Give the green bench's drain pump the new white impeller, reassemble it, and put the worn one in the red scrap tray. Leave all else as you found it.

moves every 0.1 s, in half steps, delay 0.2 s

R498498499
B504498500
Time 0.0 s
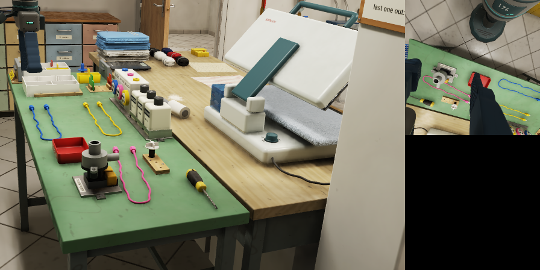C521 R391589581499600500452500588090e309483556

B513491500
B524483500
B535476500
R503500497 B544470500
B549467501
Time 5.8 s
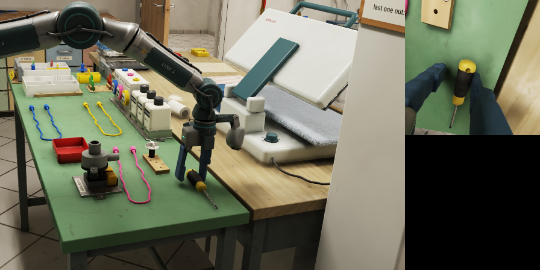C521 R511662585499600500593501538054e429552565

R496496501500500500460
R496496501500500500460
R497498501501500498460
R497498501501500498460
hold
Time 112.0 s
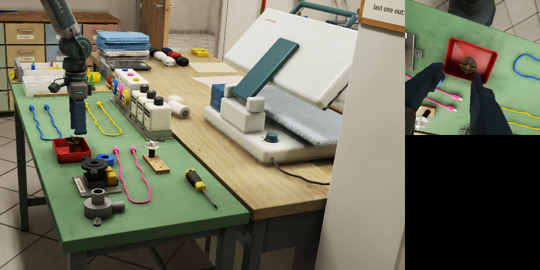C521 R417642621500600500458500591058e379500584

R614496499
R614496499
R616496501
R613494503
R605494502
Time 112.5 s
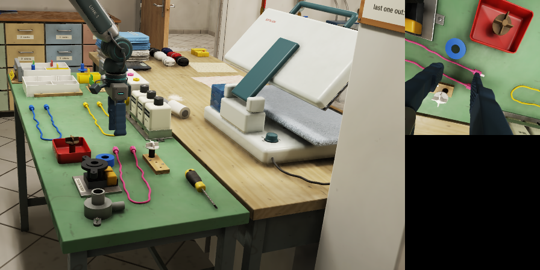C521 R448642622499600500458500591058e394510584

R580496500
R553496499
R523496499
hold
R498498499
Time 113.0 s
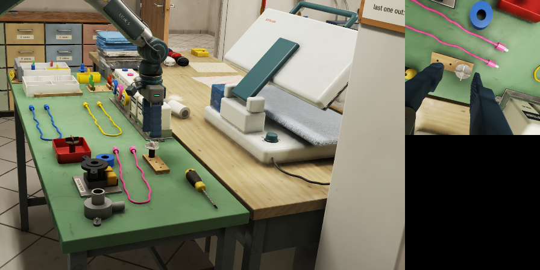C521 R470641622499600500458500591058e404519584

R498498499501500498500
hold
hold
hold
hold
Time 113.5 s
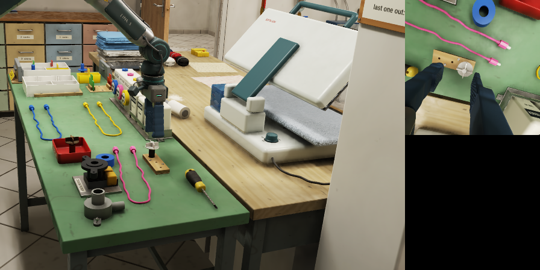C521 R471641622500600500458500591058e403519584

hold
R497496501
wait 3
R496508501
R493522502
R495540503
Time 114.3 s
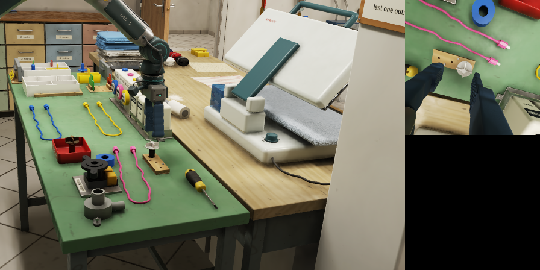C521 R470642623500600500458500591058e404519584

R498546499
R499536496
R500518494
R499506496
hold
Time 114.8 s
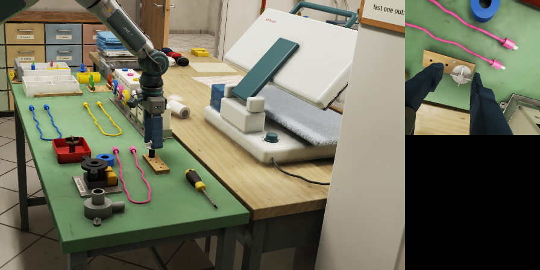C521 R470651623500600500458500591058e407524586

hold
R498496499500500500460
R498496499500500500460
R498498499500500500460
hold
R498498499500500500460
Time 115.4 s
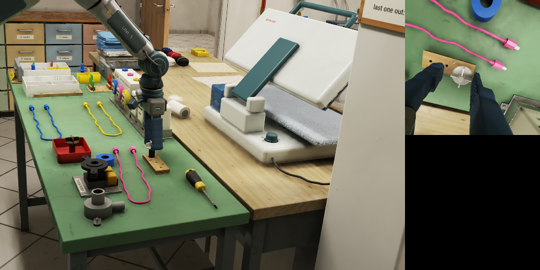C521 R470652622500600500458500591042e407525586

R498498499500500500490
R498498499500500500490
R498498499500500500490
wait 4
R499486497
R497470497
R491448489
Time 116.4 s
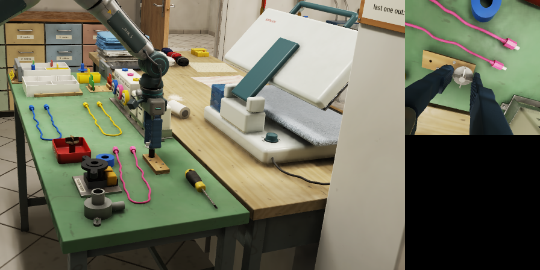C521 R470651623500600500458500591040e407524586

R481436475
R464436445
R444446416
R431460398
R428470393
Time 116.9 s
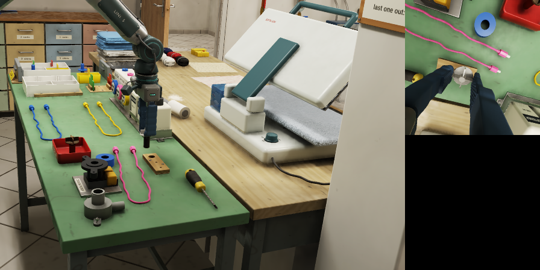C521 R463637612500600500458500591040e398510577

R429480391
R429484391
R427490391
R430496396
R445502420
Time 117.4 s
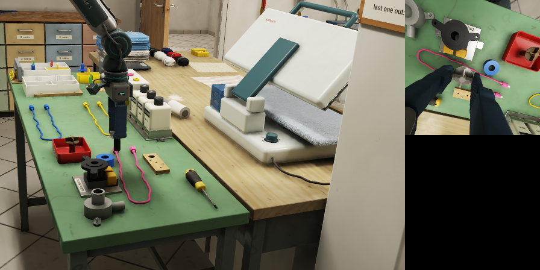C521 R445632583500600501458499591040e384495562

R463506447
R481506475
hold
hold
hold
